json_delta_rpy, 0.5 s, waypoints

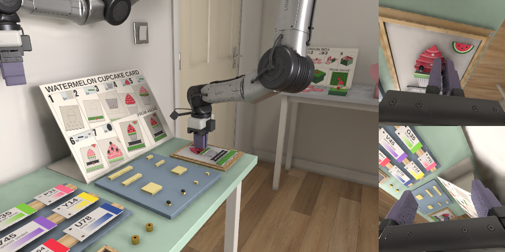R 659 -70 307, 0 0 -100, 0 -100 0, 94. L 144 -16 29, 0 0 -100, -92 -39 0, 7. Base. Camera 706 719 417, -54 -77 -33, -82 57 0

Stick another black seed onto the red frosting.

{"right": {"position": {"x": 0.1, "y": 0.2, "z": 0.1}}, "left": {"position": {"x": 0.2, "y": 0.4, "z": -4.6}, "grip": 0.24}, "base": {"forward": -0.1, "left": -0.2, "turn_left": 0.0}}
